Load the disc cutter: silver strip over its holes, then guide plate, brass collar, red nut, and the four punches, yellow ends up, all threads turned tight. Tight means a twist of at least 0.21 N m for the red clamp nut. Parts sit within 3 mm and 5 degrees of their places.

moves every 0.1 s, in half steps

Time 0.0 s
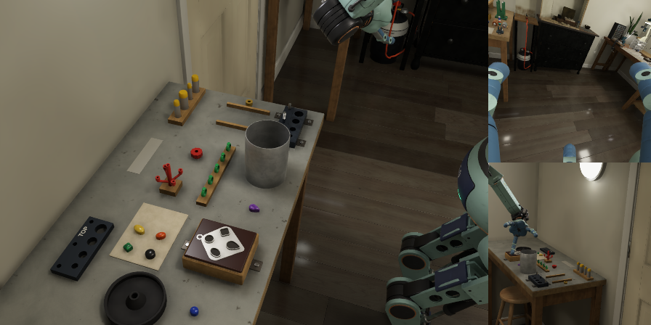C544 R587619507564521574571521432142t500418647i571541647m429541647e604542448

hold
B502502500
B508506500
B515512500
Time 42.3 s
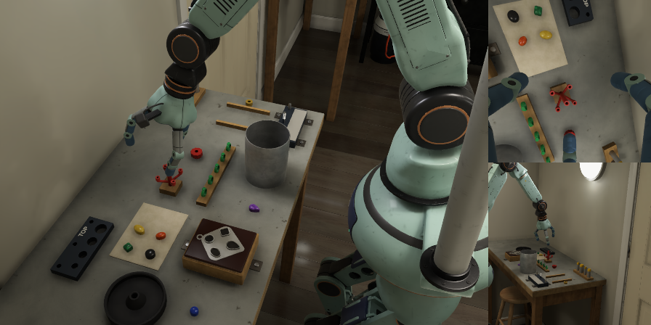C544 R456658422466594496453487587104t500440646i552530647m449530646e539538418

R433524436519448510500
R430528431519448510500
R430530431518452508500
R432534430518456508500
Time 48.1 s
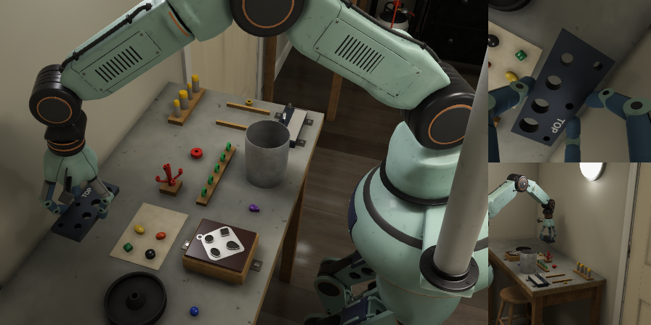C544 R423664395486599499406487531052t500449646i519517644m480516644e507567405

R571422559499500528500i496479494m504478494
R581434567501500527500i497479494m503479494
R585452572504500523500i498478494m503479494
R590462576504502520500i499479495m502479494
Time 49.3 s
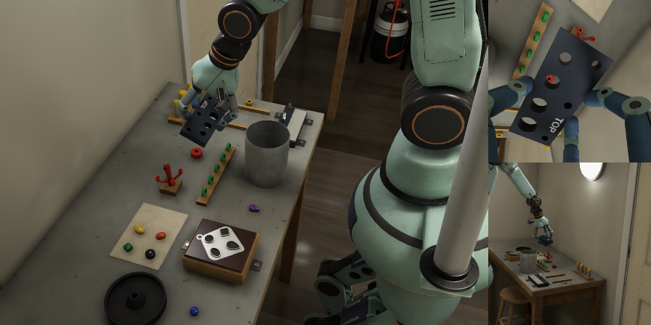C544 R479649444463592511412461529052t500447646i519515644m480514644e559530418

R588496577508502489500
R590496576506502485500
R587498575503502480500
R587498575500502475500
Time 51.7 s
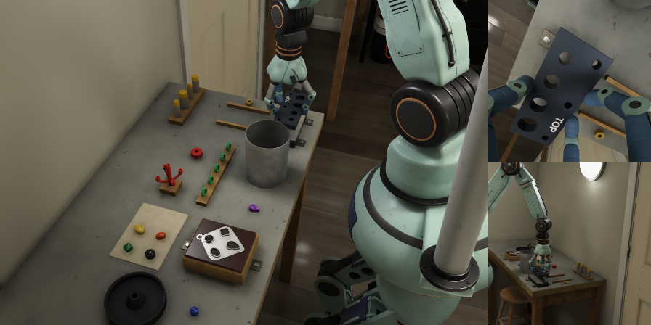C544 R527677487500600499405500531052t500447646i520515644m480515644e550541447

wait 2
R502496499
R502496499500498500500
R502500499
R502504499500500500500
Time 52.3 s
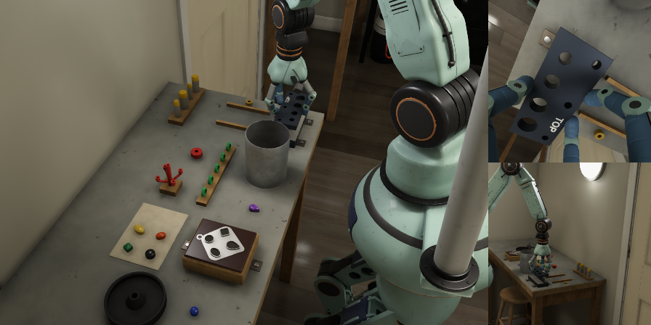C544 R527678487500600500405500530052t500447646i520515644m480515644e550541448

R502506499
R500506500
R500508500
R500508500
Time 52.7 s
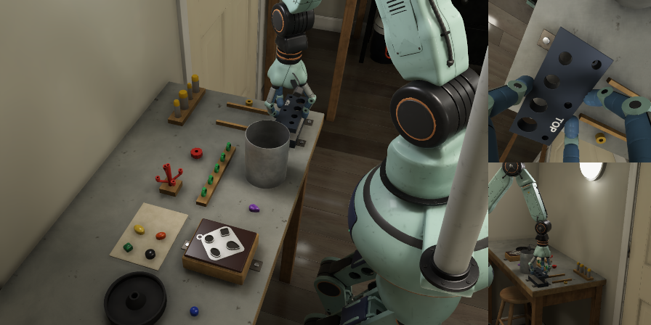C544 R527680487500600500405500530052t500447646i520515644m480515644e549542449

R500506500
R502506499
R502506499
R500508500
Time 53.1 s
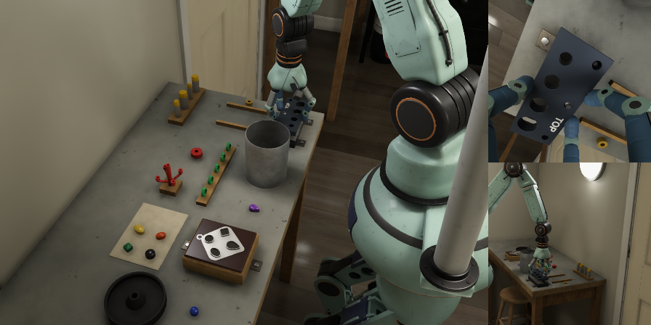C544 R527683487499600500405500530052t500447646i520515644m480515644e548544451

R500508500
R502506499
R501506497
R501508497
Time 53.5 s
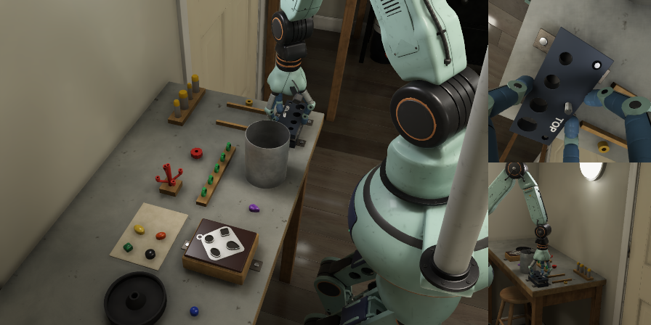C544 R527685487499600500405500530052t500447646i520515644m480515644e546545452

R502508499
R502506499
R502504499
hold
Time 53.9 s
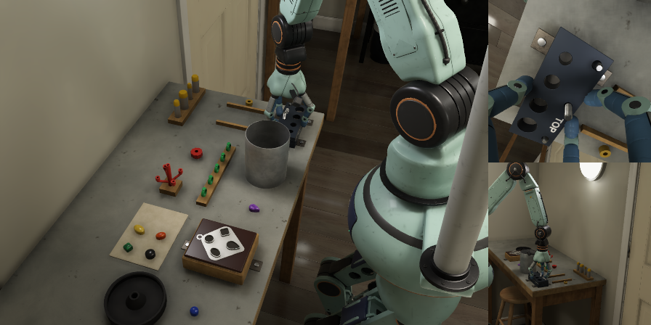C544 R527687487499600500405499530052t500447646i520515644m480515644e545546453

hold
R500496500
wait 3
R500500500500500500500t500528495i499485497m502485496
Rt500511499i499496499m501495499
Rt500499500i501500500m499500500
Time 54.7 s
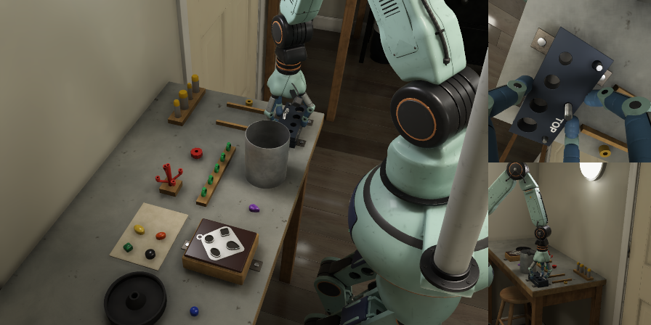C544 R527687487499600500405499530054t500446646i519516644m480516644e545546453

R500500500t500497500i503501500m497501500
Rt500495500i505502500m495502500
Rt500484500i528513502m472513502
Ri534515501m467515501
Rt500494500i524511501m477511501
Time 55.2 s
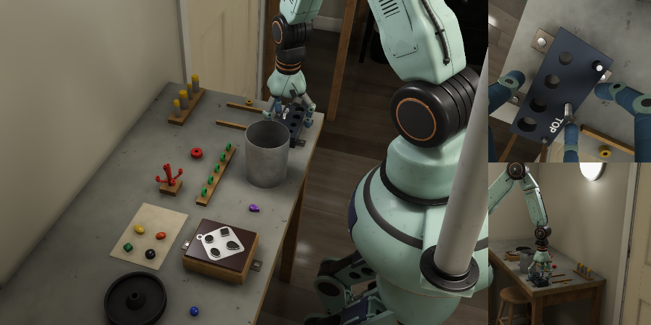C544 R527687487499600500405500530092t500433647i540525647m460525647e545546453

Rt500505500i510504500m491504500
Rt500510500i500499500
Rt500510500
R500492500
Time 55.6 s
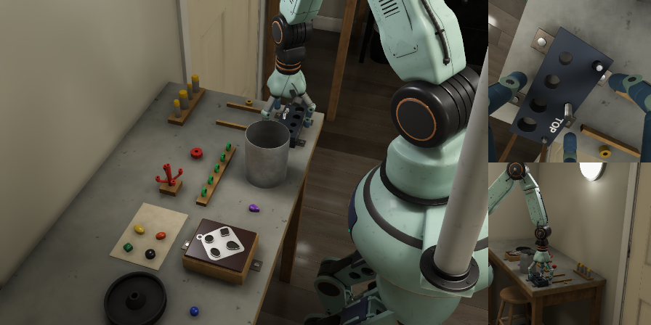C544 R527687487499600500405500530101t500440646i549529646m451529646e545546453

R500484500m500499500
R500472500
R500464500
R499468498
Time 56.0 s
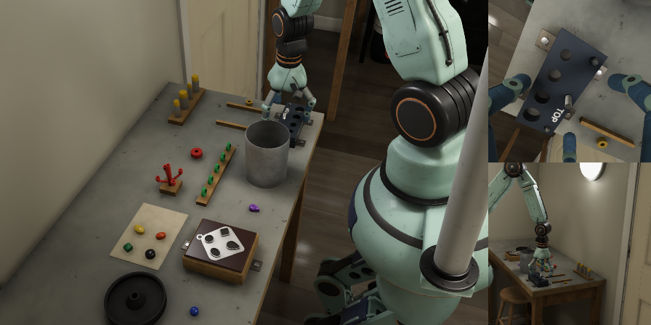C544 R527681487499600500405500530098t500443646i549528646m450528646e548543450

R500480500
R500490500
hold
R500500500
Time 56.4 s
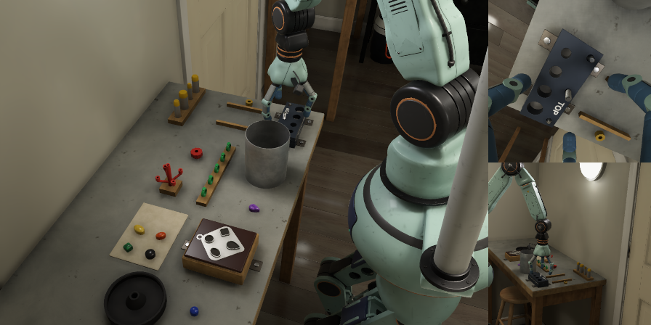C544 R527678487500600500405500530098t500443646i549528646m450528646e549541448

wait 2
Rt500497501i503502501m498502501
Rt500490502i510506502m491506502
Rt500481501i517509501m484510501
Rt500481500i517510500m483510500
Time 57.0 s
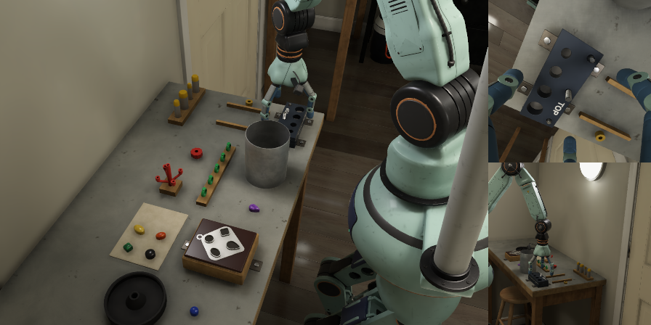C544 R527678487500600500405500530126t500429648i562535648m439536648e549541448

Rt500485499i513507499m487507499
Rm493504499
Rt500496499
Rt500499499
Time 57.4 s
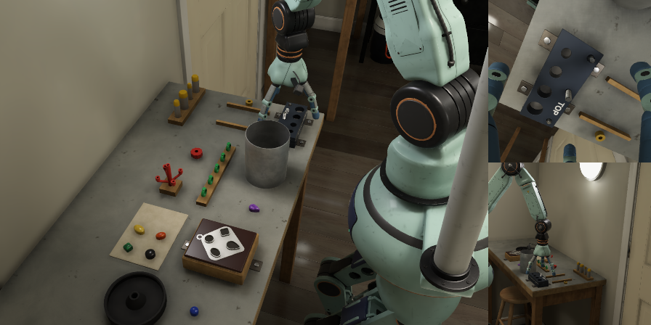C544 R527678487500600500405500530142t500418647i571541647m429541647e549541448

R498498501500498500500t500504500i496498500m504497500
R491494509503486501500t500513500i489494500m511494500
R485488518506472503500
R478490526513458507500t500510499i492495499m508495499
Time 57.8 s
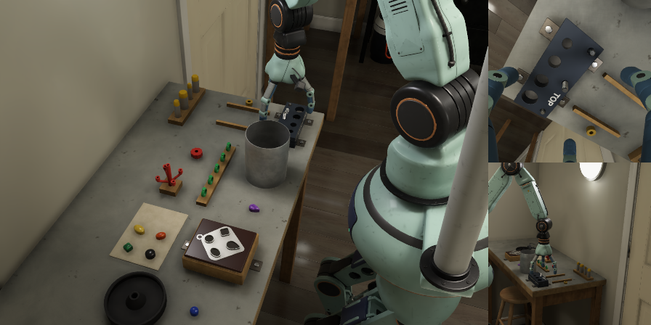C544 R525677489498600503401497516125t500430647i561535647m439536647e550541447

R474496532518448508500t500506499i492495499m508495499
R474500532520442507500t500505500i491495500m509495500
R475500530519440506500t500505500i490495500m510494500
R475500530516438500500t500506500i490494500m510494500
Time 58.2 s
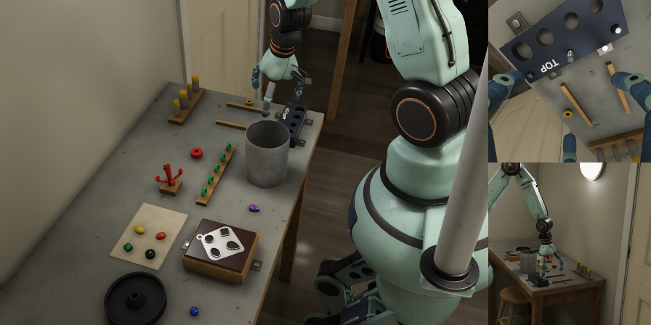C544 R519676496489598514404493472105t500436647i551530647m449529647e549541448

R476500531514438497500t500507500i490494500m510494500
R475500530511438494500t500508500i490494500m510494500
R475500530512438493500t500508500i490494497m510494497
R475502530512438493500t500508500i490494493m510494493
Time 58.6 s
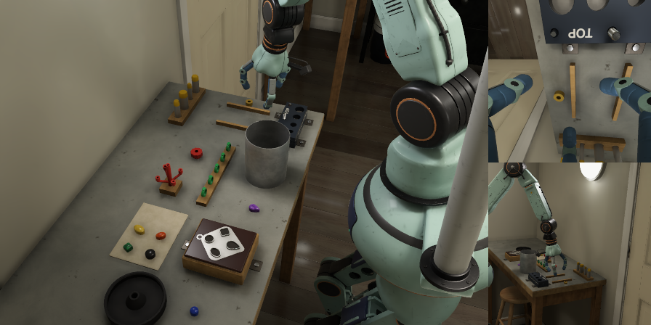C544 R513677503487598517427502431080t500446647i539522645m461522645e547543450

R473504533512438493500t500508500i490494490m510494490
R474508532511444491500t500508500i489494488m511494488
R477512529510452492500t500512494i490494492m510494492
R482514521509464495500t500512491i490495495m510495495
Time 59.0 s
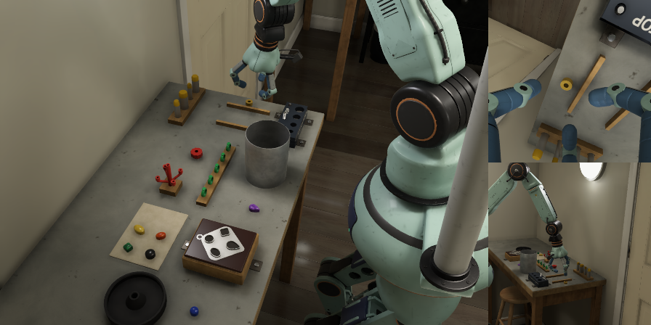C544 R508679510485597519460512409052t500458644i526515633m474515633e544547454

R487514514505476497500t500512489i493496499m507496499
R494512506504488498500t500512491
R497508504502494499500t500509494
R500504500500496500500t500507497
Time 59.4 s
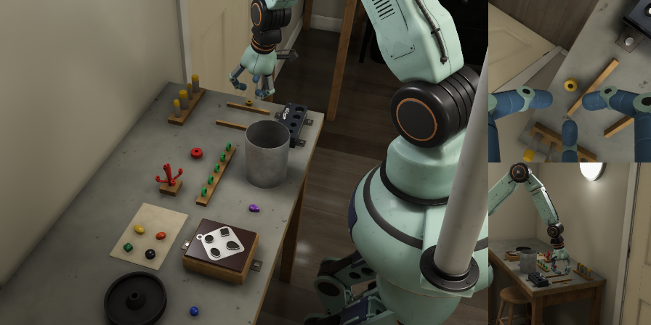C544 R506681511485597519469514406034t500472633i521512633m480512633e543549456

R500502500t500505499
Rt500496503i498499499m502499499
Rt500500499i492495495m508495495
Rt500503500i499500500m500500499
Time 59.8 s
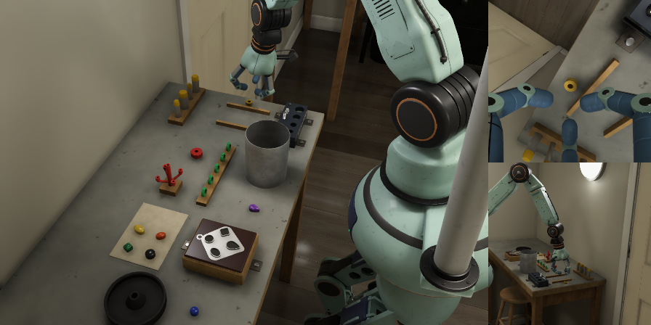C544 R506681511484597519470514406028t500472633i517509631m484510631e543549456

R499504503495500496500i502501501m498501501
R497510506488500491500t500504500
R494516510482500485500
R492522514480500484500
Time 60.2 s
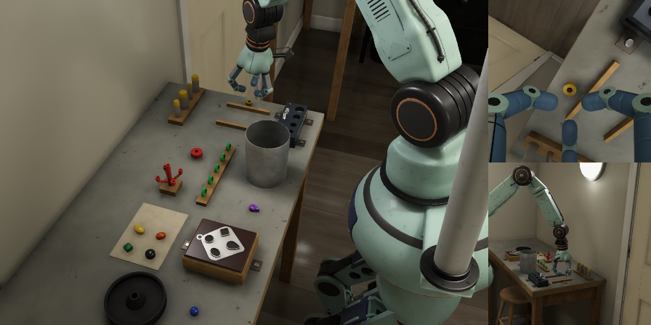C544 R506684513493599510470507405030t500477633i520511633m480511633e541553459

R493534513481502486500
R496544509484502488500
R498542505492500493500
R498534501
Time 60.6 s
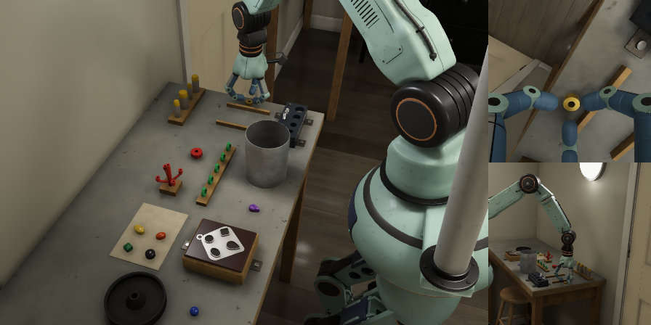C544 R505692514500600500470500405030t500477633i520511633m480511633e536562467

R500520500
R500506500500500500500
hold
hold
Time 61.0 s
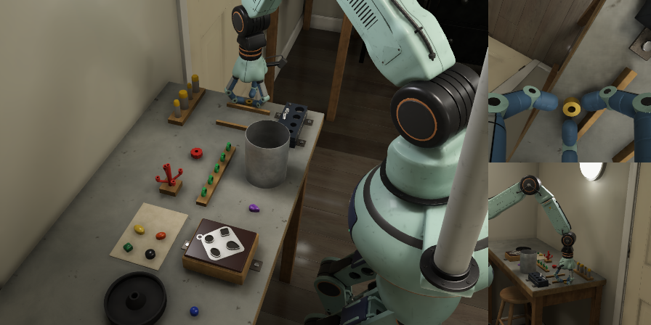C544 R505694514500600500470500405030t500477633i520511633m480511633e535564468

R501504497t500506500i496498500m504498500
R501508497
Ri496498500m504497500
Rt500504500i496497500m504498500
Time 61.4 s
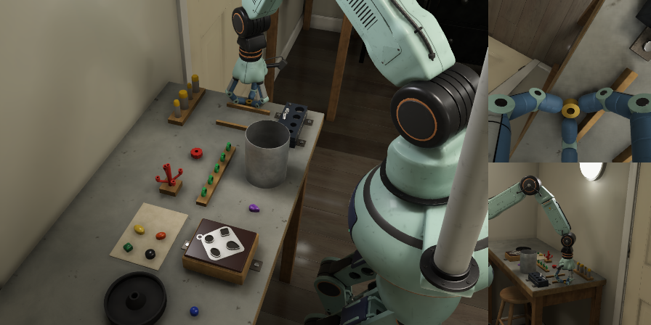C544 R505695514500600500470500405021t500483633i516510633m484509633e535565468

Rt500503500i496497500m504498500
Rt500504500i496497500m505498500
Rt500499500i498499500m501500500
Rt500501498i497499498m503499498
R500498500t500504496i493497495m507497495
